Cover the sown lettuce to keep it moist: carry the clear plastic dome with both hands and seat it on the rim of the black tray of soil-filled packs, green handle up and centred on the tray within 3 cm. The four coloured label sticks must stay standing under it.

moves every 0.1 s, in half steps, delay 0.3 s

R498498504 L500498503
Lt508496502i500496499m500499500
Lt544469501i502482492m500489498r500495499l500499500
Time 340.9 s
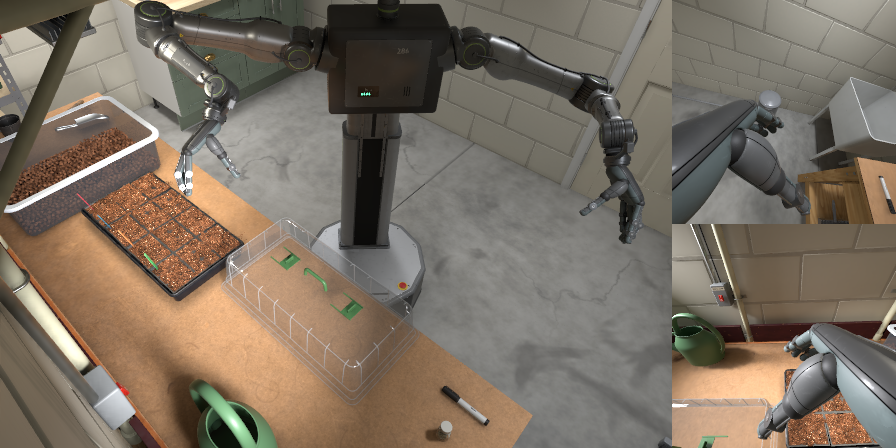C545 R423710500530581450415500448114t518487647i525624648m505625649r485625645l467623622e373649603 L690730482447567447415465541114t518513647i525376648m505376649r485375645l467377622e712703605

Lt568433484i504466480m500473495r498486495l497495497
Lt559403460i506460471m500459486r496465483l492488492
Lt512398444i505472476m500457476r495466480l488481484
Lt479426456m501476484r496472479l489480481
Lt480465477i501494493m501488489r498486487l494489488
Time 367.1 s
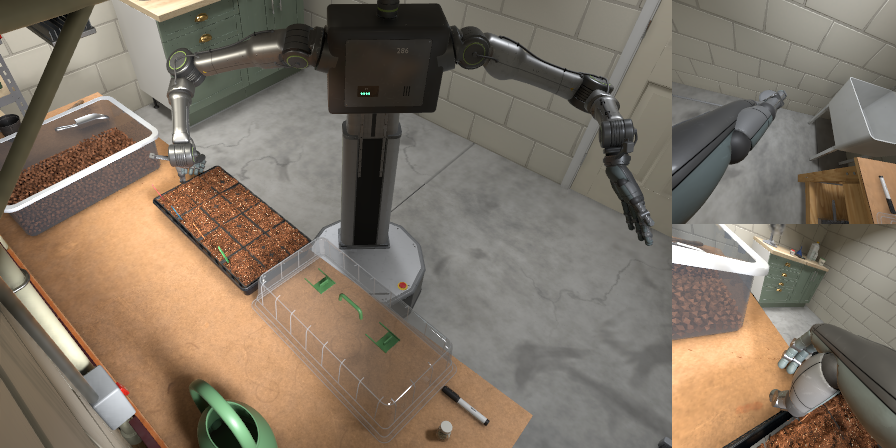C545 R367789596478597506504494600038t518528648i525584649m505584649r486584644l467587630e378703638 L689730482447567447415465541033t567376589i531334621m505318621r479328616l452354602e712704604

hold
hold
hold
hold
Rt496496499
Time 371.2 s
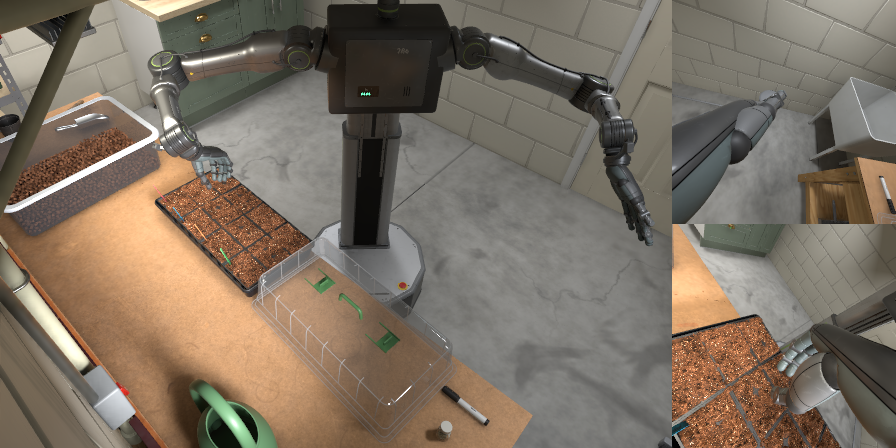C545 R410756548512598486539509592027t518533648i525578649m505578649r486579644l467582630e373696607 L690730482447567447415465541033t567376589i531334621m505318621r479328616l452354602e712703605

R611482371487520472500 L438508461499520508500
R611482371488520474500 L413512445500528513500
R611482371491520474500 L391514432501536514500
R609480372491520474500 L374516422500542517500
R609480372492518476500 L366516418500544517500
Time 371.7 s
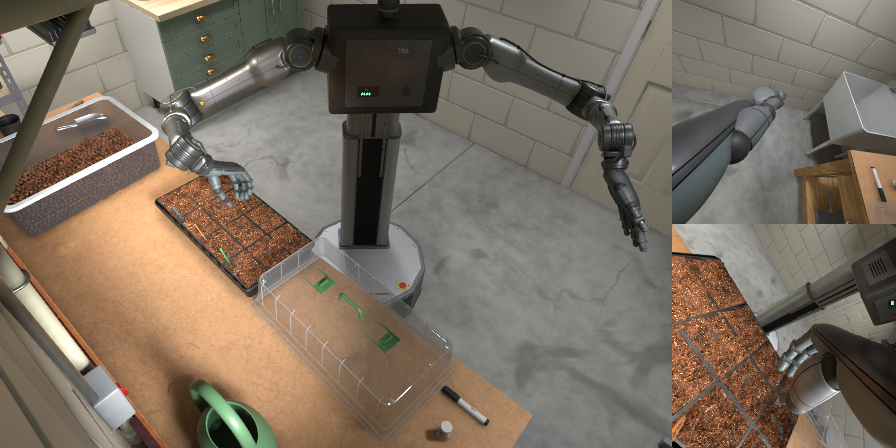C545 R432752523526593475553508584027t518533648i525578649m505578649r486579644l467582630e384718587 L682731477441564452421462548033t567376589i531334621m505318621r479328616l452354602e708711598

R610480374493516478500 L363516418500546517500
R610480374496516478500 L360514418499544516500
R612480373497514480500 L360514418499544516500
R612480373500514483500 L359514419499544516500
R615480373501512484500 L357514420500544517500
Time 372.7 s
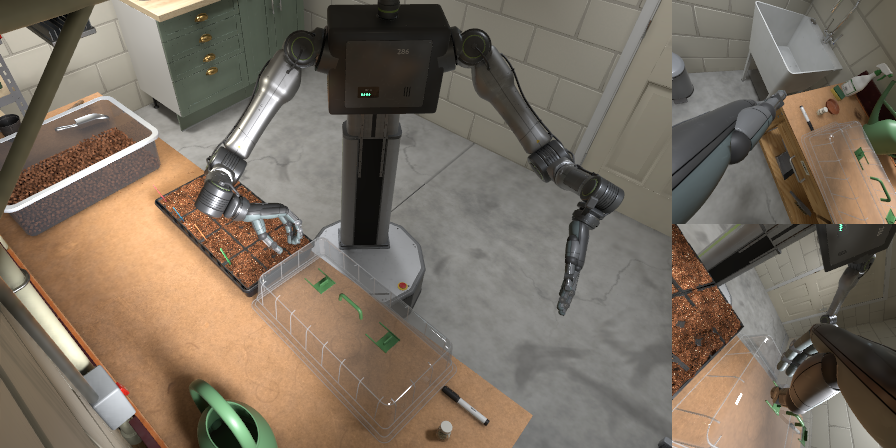C545 R476745472544583466569493572027t518533648i525578649m505578649r486579644l467582630e426735541 L628737447412547498471448581033t567376589i531334621m505318621r479328616l452354602e669732550

R626498385508504497500 L350510438500540513500
R623502394 L356508446498536511500
R617504406504504502500 L370506458497530510500
R599508425502504503500 L396502471498522507500
R575508446 L424500482498514504500
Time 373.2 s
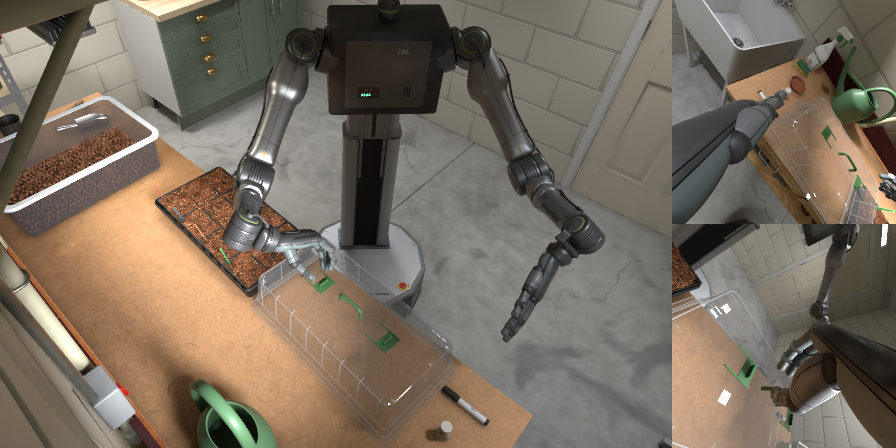C545 R500744448547583470570486569027t518533648i525578649m505578649r486579644l467582630e451725521 L599740434411537525501446584033t567376589i531334621m505318621r479328616l452354602e645724528

R546506471500504503500 L456498491
hold
hold
L498498504500500500500
hold
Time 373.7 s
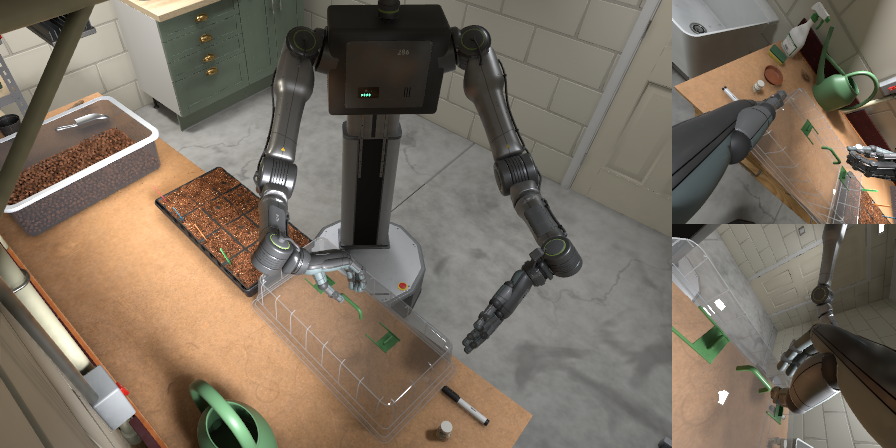C545 R515745437545584471572485568027t518533648i525578649m505578649r486579644l467582630e465715513 L584740430413535534512447584033t567376589i531334621m505318621r479328616l452354602e633716520

hold
hold
hold
hold
L500494507
R498496504 L499494508
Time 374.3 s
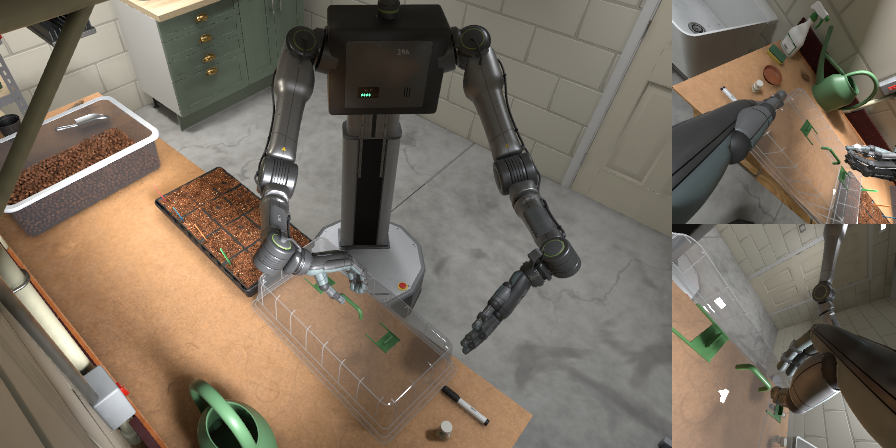C545 R515746437545584470572486568027t518533648i525578649m505578649r486579644l467582630e465715513 L584741430413534534512447584033t567376589i531334621m505318621r479328616l452354602e633716520

hold
L500496507
hold
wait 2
R502506503 L494508502
R508516504 L489524498
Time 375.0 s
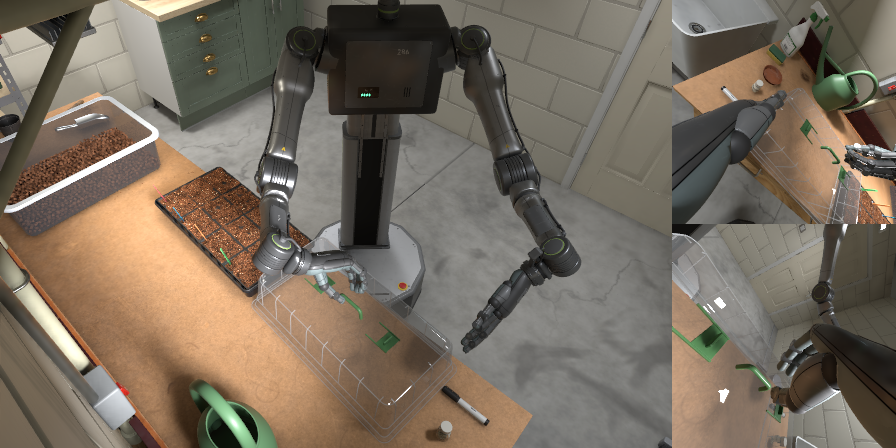C545 R514745437545584470572486568027t518533648i525578649m505578649r486579644l467582630e465715513 L584740430413534534512447584033t567376589i531334621m505318621r479328616l452354602e633717521

R514534502 L478546494
R520548500499500498500 L470564493
R519550498 L468562497
R516546498 L468552504
R510534500500500500500 L474530512
R507522502 L478516517499498498500
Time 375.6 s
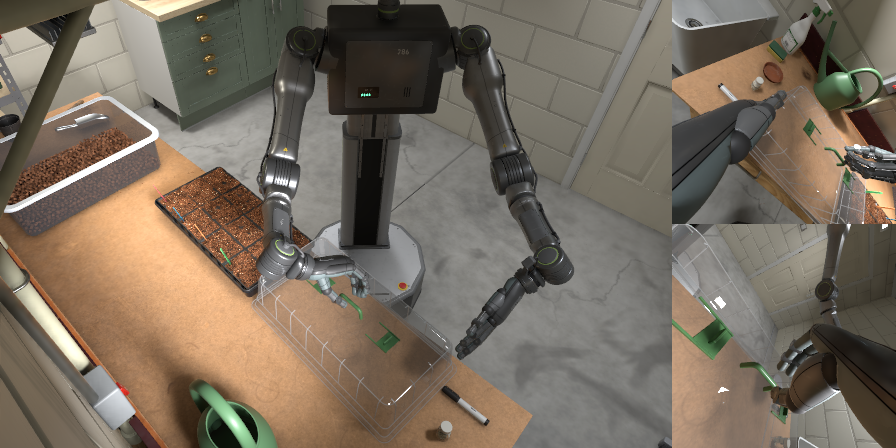C545 R517752436545584470572485568027t518533648i525578649m505578649r486579644l467582630e468717513 L580749429413534535513447584033t567376589i531334621m505318621r479328616l452354602e629715519

R505512504 L485506516
hold
hold
Rt500502500m500499500r500499500l500498500
Rt500505500i500497500m500496500r500496500l500495500
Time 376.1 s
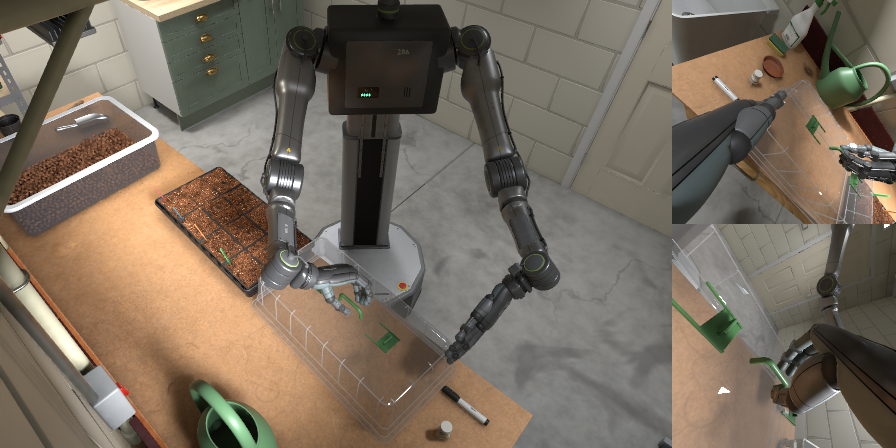C545 R519757435545584470572485568027t518533648i525578649m505578649r486579644l467582630e470716513 L576754430413535534512447584033t567376589i531334621m505318621r479328616l452354602e627720521

Rt500505500m500496500l500495500
Rt500505500i500496500m500496500r500496500l500494500
Rt500504500i500496500m500496500r500496500l500494500
Rt500504500i500496500m500496500r500496500l500494500
Rt500504500i500496500m500495500r500496500l500494500
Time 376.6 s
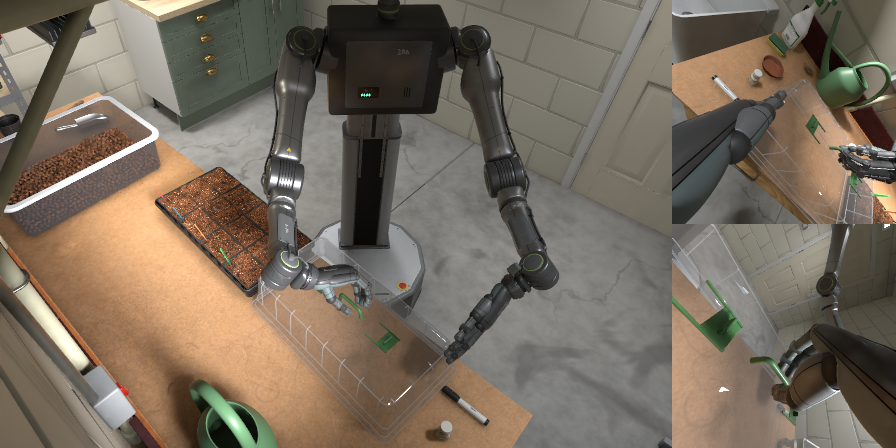C545 R519758435545584470572485568019t518538648i525575649m505574649r486575644l467576630e470716513 L576754430413535534512447584033t567376589i531334621m505318621r479328616l452354602e627720521

Rt500504500i500496500m500495500r500496500l500494500
Rt500505500i500496500m500500501r500496500l500494500
Rt500505500i500496500m500501500r500496500l500495500
Rt500500499i500496501r500496500
Ri500496500r500495500
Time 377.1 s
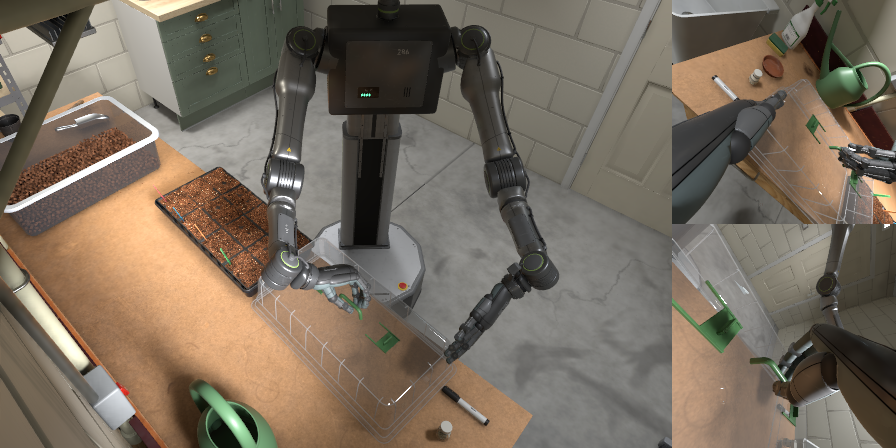C545 R519757435545584470572485568007t518543648i525569649m505569649r486569645l467567630e470716513 L576754430413535534512447584033t567376589i531334621m505318621r479328616l452354602e627720521

Rt500505498i500499499m500497499r500497500l501502500
Rt501512497i500497498m500496499
Rt501518495i499495497m500495498
Rt501515495
Rt501513496i499493498
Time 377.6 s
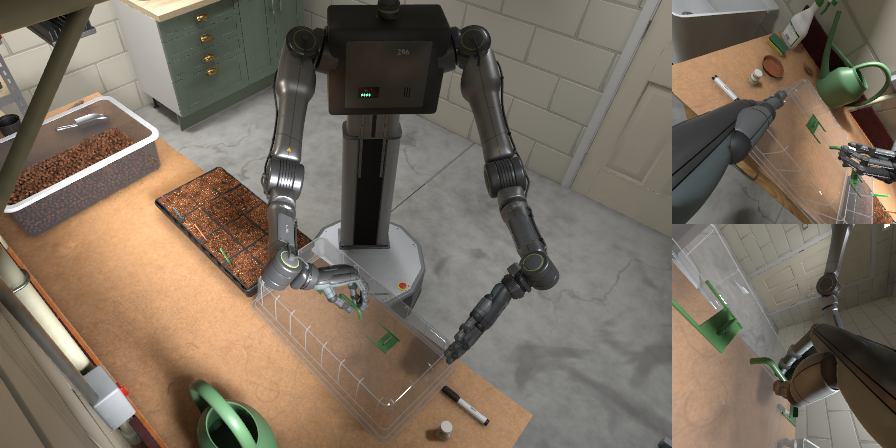C545 R519758435545584470572485568004t518546647i525567649m505570649r486563645l467565630e470716513 L576754430413535534512447584033t567376589i531334621m505318621r479328616l452354602e627720521

R501492504m501494498 L496494511
R501488504 L492490513
R501480504i500493497 L491480514
R499470506 L492472513
R502460503 L496460508
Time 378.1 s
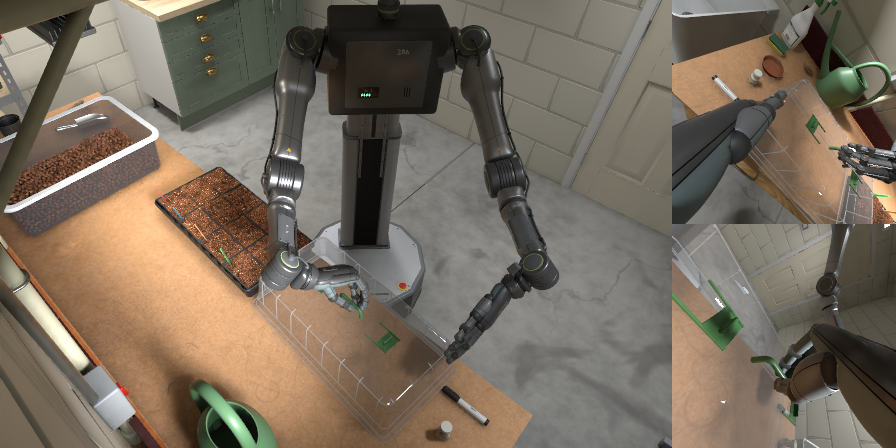C545 R519757435545584470572485568003t518547648i525567649m505570649r486563645l468566630e470716513 L576753430413535534511447584033t567376589i531334621m505318621r479327615l452354602e627721522

R506452501 L500452503
R508448497 L503448500
R509448496 L506448498
R508454497 L504454499
R506460498 L503462500r501502502
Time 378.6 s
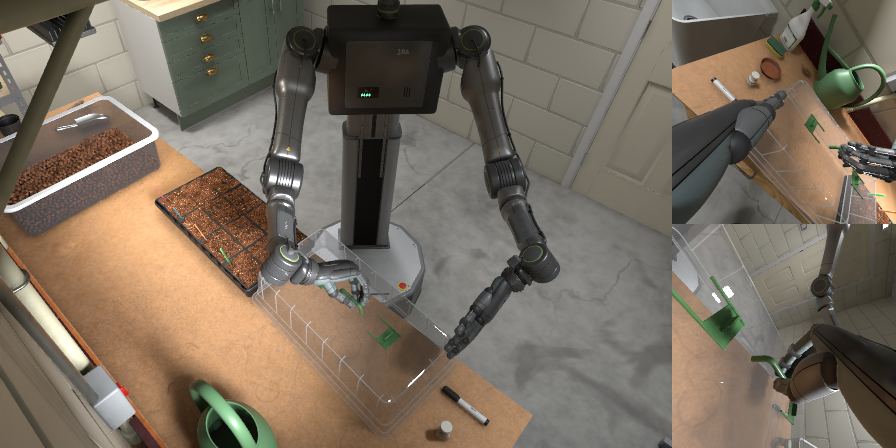C545 R519751435545584470572485568003t519547648i525566649m505570649r486563645l468566630e469714512 L575747431413535533511447584034t567376589i531334621m505317620r478326614l452354602e628721522

L500474503m500501502
Lr502503503
hold
R501496504 Lr502503504
Lm501501501r502503504
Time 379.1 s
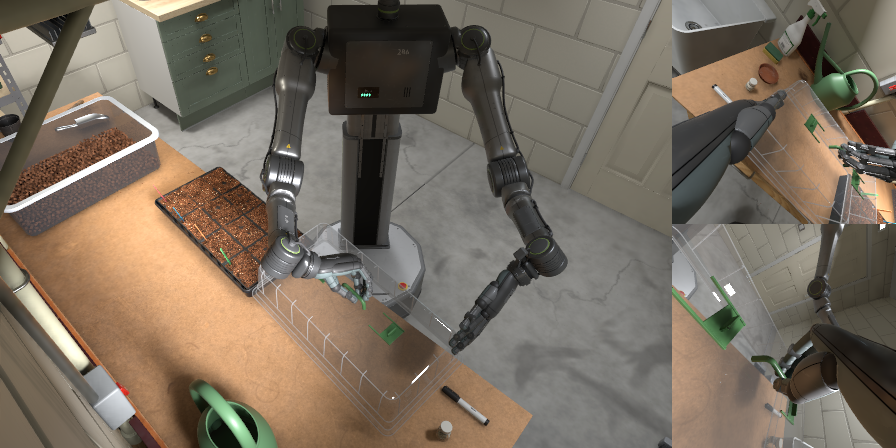C545 R520744433545584470572485568003t519547648i525566649m505569649r486563645l468566630e470711510 L576740430413535533511447584034t567376589i531334621m505316621r478326614l452354602e629719521

Lr502504504
Lm501501500r502504504
R501494504 L498494507m501500499
R501480504 L496480505m501501500r502504504
R496462505 L494460505m500501501r502504505
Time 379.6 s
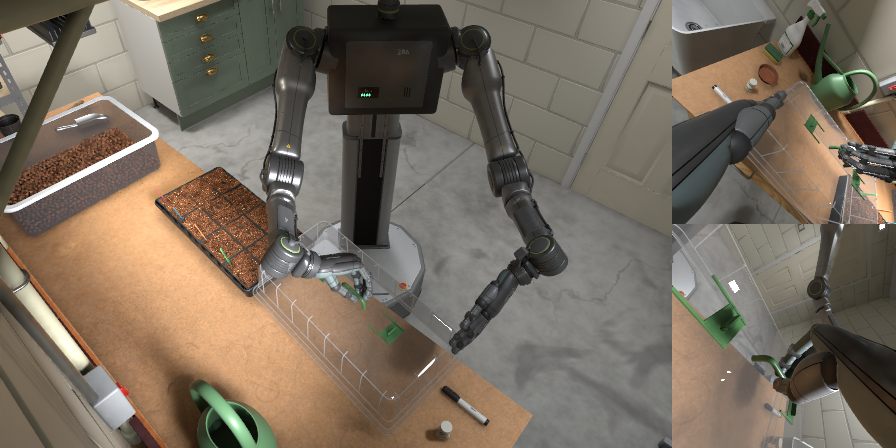C545 R520744433545584470572485568003t519547648i525566649m505569649r486563645l468566630e470711510 L576740430413535533511447584033t567376589i531334621m505317621r479327615l452354602e629719521

R486432505500502500500t499513495m500494497 L482430503500504503500
R472406509 L467406503500506503500m499500500r502505505
R446390515500506500500 L442390506500508503500r502504504
R422388523500506500500 L417388510501510502500
R399404536500508500500 L392398519501512502500
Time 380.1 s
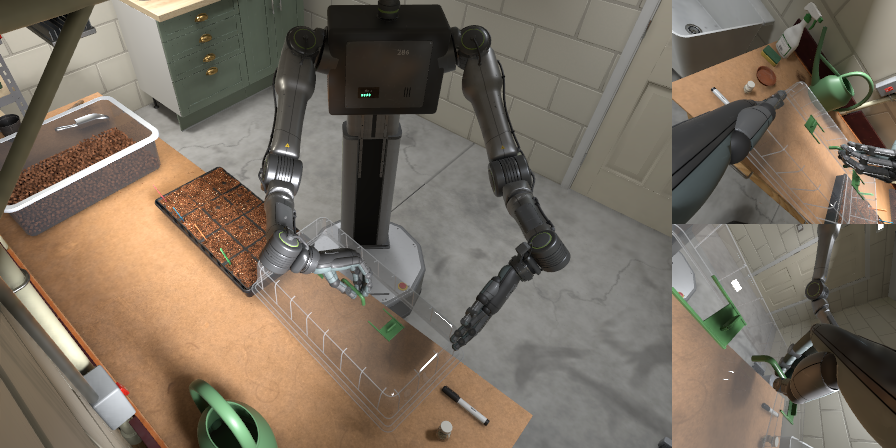C545 R518736434545584470573485567002t519547648i525566648m505569649r486563645l468566630e468709510 L575732429413535534511447584033t567376589i531334621m505318621r479328616l452354602e629716519

R382422546499508498500 L376416526504514502500
R373442558499508498500 L369436536507514502500
R369460566502508499500 L368450544511516504500r503503504
R371474575502508499500 L370464553512516506500
R373486581 L375474560514516505500r502503505
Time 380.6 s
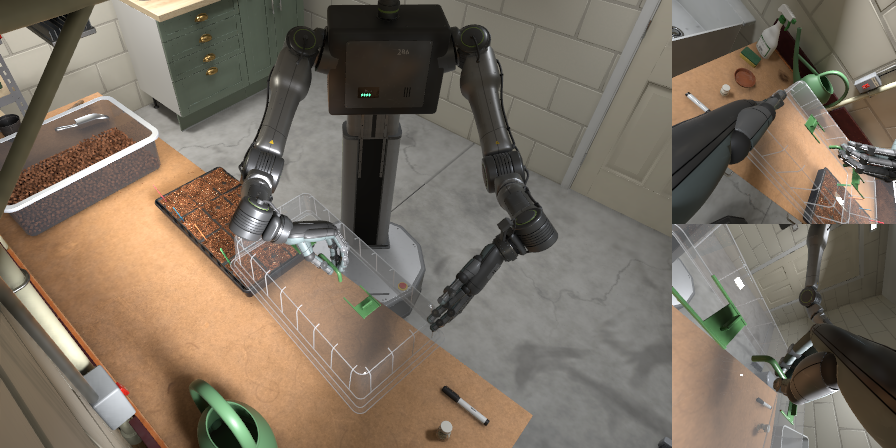C545 R500719440543584467576486564002t519547648i525566648m505569649r486563645l468566630e451708513 L556714432415535540516446583033t567376589i531334621m505318621r479328616l452354602e619709515

R377492590 L381480568516516505500r502504505
R381496595501502502500 L388482574519516506500r502503504
R387498603 L395482580522516509500r503508509
R392498606 L401482585524518509500r502502502
R397498613 L409482589527518510500r502502501
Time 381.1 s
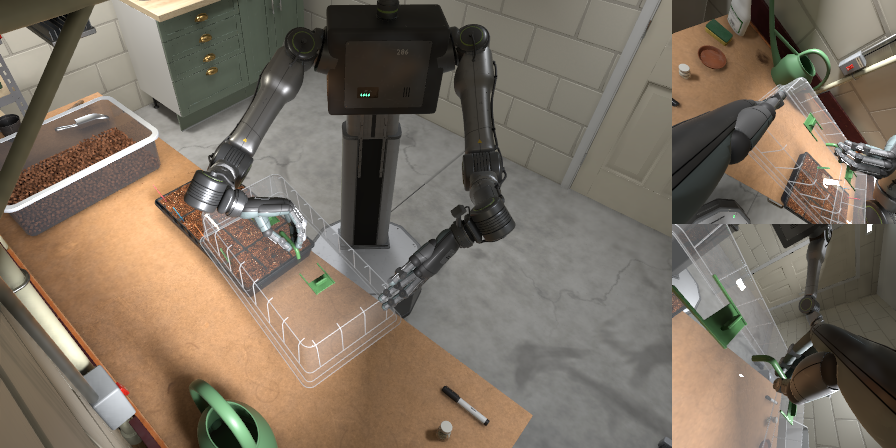C545 R474715455543584465578485561002t519547648i525566648m505569649r486563645l468566630e427713525 L532709443418529550525439575033t567376589i531334621m505317621r479329618l452354602e604709515

R402498616502498499500 L416482594530520510500r502501500
R406498621502496499500 L422482596534520512500r502501500
R410498623 L428484597537520512500r502500499
R415498627502494499500 L434486598540522513500r502500498
R419498629502494499500t498512496i499495498 L438486597541522514500r502500497
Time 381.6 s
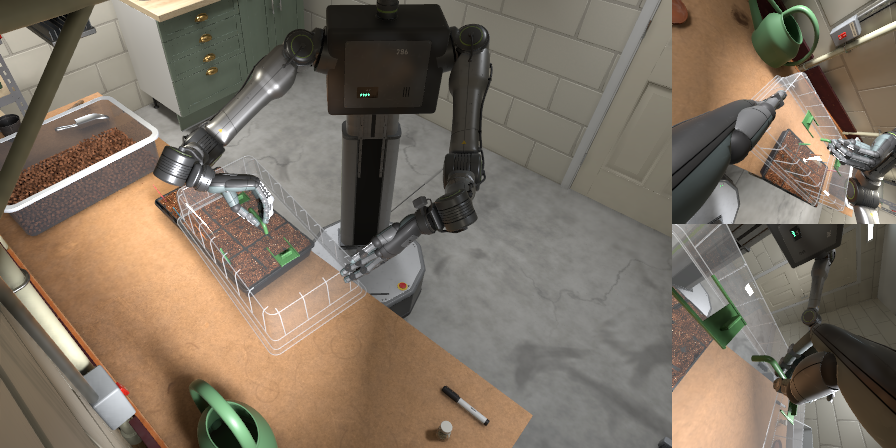C545 R454715476542584466578486561002t519547648i525566648m505569649r486563645l468566630e403713545 L515705459423515562534428560033t567376589i531334621m505317621r479330619l452354602e593713517

R423498631500492500500 L442488596544522515500r502499497
R424498632501492502500 L447492595544522515500r502500497
R429498631501492502500 L453496591545522513500m501501502
R434496628503492500500 L457498585545522513500r499499499
R442496616 L462502576542522513500r498499500
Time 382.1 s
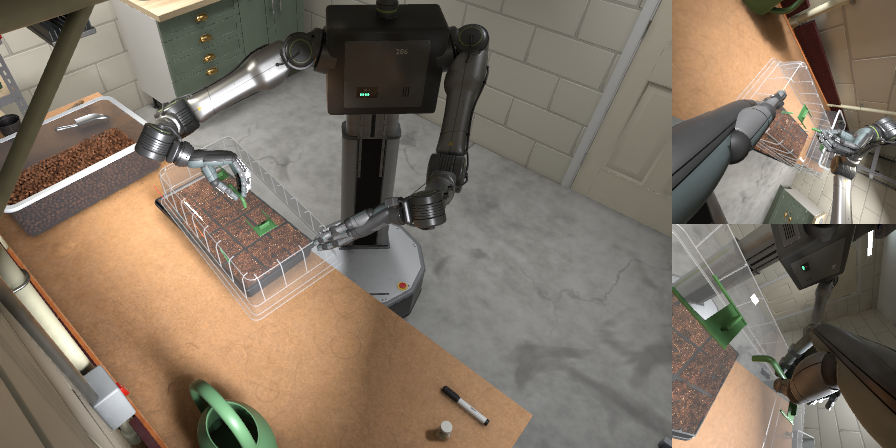C545 R437716500544584467575486564003t518547648i524566648m505569649r486563645l468566630e382702573 L502702478432491572546418534034t567376589i531334621m504316619r481329616l452354602e583718522

R448496604502494499500 L468506567538520514500
R456496591500494500500 L473506558535518513500m502503503r499501502
R463496578 L476506548530514513500r500500501
R469496566501496502500 L482506539526512511500m502503504
R475496556501496502500 L484504532519510508500
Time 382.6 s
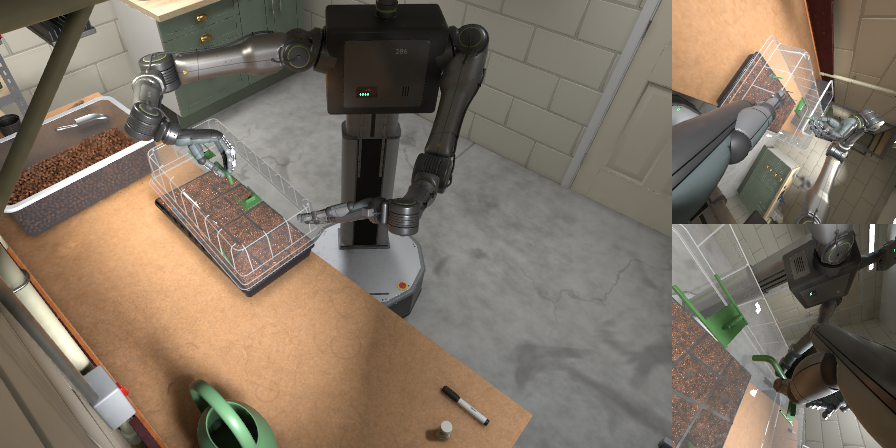C545 R425716522545584469573485567003t518547648i524566648m505569649r486563645l468566630e371676599 L495701492443466575556417504034t567376589i531334621m504316620r479328616l452354602e576724528

R483496543 L491502522514508505500
R490496533 L495502514508504504500m501502502
R496496521500498500500 Lm501501501
L502498506
Lm501501500
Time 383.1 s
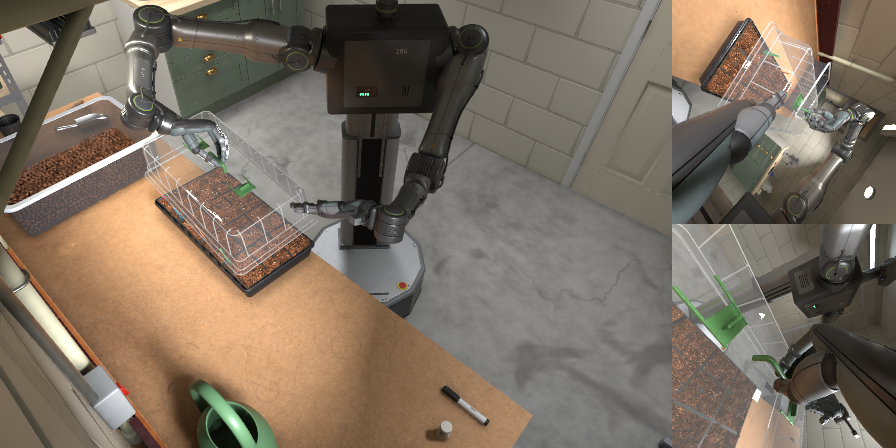C545 R420716531546584470571485569003t518547648i524566648m505569649r486563645l468566630e373649605 L492702497449454573559420490033t567376589i531334621m506318623r479328616l452354602e572726531

hold
hold
Lm500501501
Lm500499500
Lm499499500
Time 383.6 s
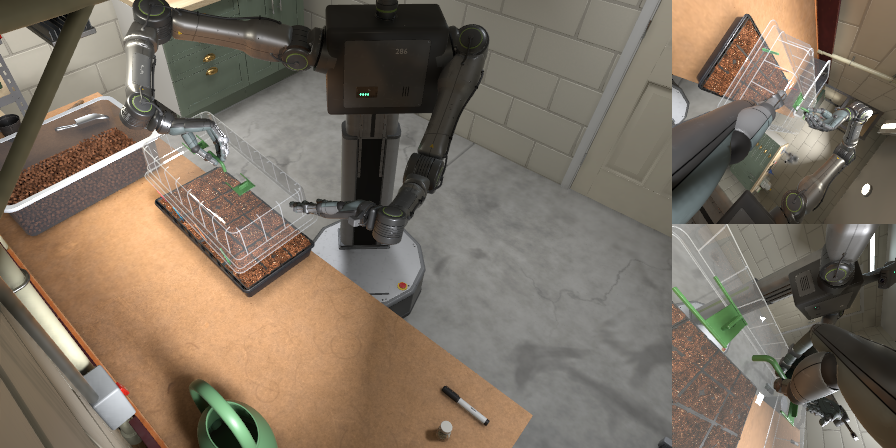C545 R419716532546584471571485569003t518547648i524566648m505569649r486563645l468566630e374646604 L492702498450453573559420489032t567376589i531334621m506319623r479328616l452354602e572727532

L504498502m499500500
Lm499500500
L505498504
Lm500499499
hold
